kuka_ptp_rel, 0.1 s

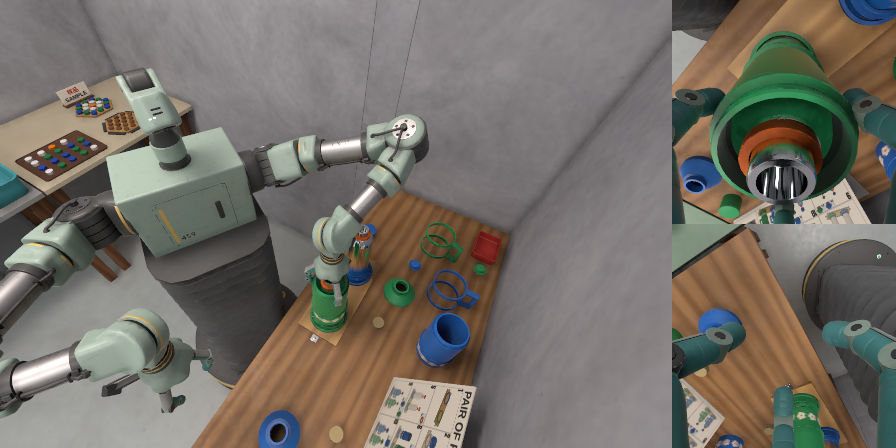R joints 101 39 -92 123 -115 109 77, 400 -150 296, 0 0 -100, -88 48 0, 68, tips 0 -42 147, 36 21 147, -36 21 147. L joints -53 130 41 140 -110 71 168, 331 250 230, 1 1 -100, -29 96 0, 98, tips 0 57 147, 49 -28 147, -50 -28 147. Torso joints 427. Base. Camera 684 22 1025, -53 35 -78, 51 86 4

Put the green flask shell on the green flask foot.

R: GRIP(67.6)
L: PTP_REL {A1 -0.30, A2 0.03, A3 -0.10, A4 0.00, A5 -0.36, A6 -0.16, A7 0.25}
L: GRIP(82.9)
